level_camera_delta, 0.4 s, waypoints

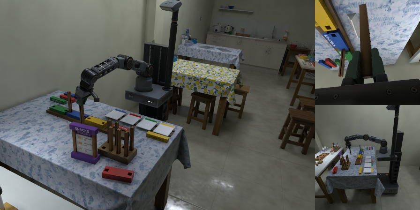R -411 584 1217, -35 93 13, -36 0 -93, 17. Base. Camera 839, 3 42 91, 100 -8 0

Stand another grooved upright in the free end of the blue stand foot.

R469502561500553500483 B500500500
